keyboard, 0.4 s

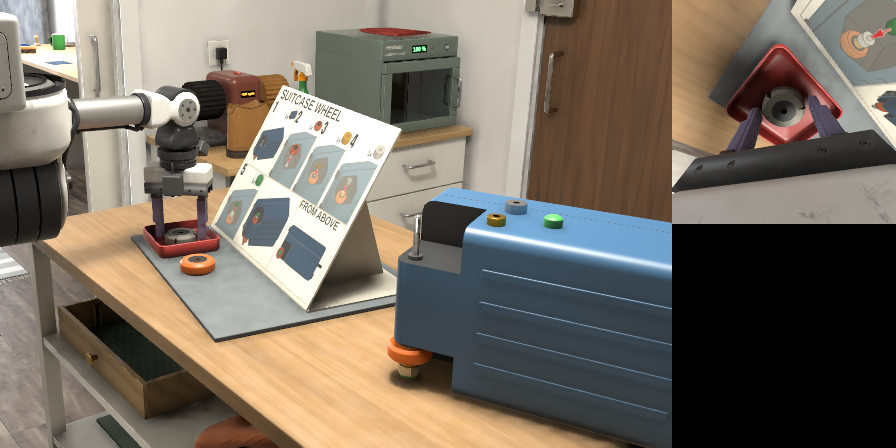R -265 484 1369, 0 100 0, 100 0 -10, 65. Camera 519, 1 32 95, 100 -2 0

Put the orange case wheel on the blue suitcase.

> d11 r24 s26
